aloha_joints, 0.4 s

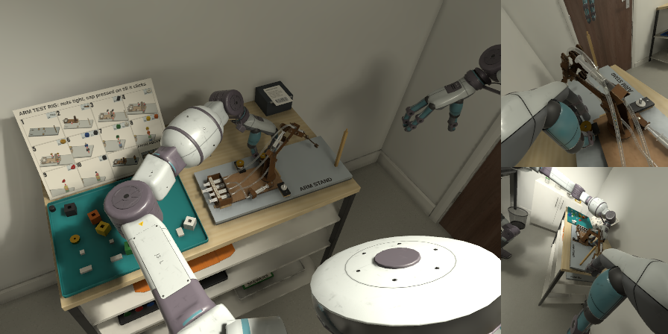R joints -22 127 52 65 149 -82 -83, 805 -450 221, 0 1 -100, 9 100 1, 119, tips 21 -14 152, 30 130 154, 6 130 155. L joints 119 33 -80 71 110 -68 -32, 869 71 61, -18 -6 -98, -36 93 1, 24, tips 25 -33 153, 33 -76 153, 9 -78 153. Torso joints 291. Base. Camera -36 240 1015, 66 -9 -75, -10 -99 4
[2.071, 0.573, -1.401, 1.245, 1.928, -1.185, -0.558, 0.20, 0.025, -0.033, 0.153, 0.033, -0.076, 0.153, 0.009, -0.078, 0.153, -0.392, 2.218, 0.913, 1.132, 2.595, -1.435, -1.445, 1.00, 0.021, -0.014, 0.152, 0.030, 0.130, 0.154, 0.006, 0.130, 0.155, 0.291, 0.000, 0.000, 0.000]

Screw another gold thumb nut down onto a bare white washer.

[2.158, 0.699, -1.566, 1.531, 1.574, -0.884, 0.265, 0.07, 0.024, -0.038, 0.152, 0.033, -0.076, 0.153, 0.009, -0.077, 0.153, -0.392, 2.218, 0.913, 1.132, 2.594, -1.435, -1.446, 1.00, 0.021, -0.014, 0.152, 0.030, 0.130, 0.154, 0.006, 0.130, 0.155, 0.291, 0.000, 0.000, 0.000]
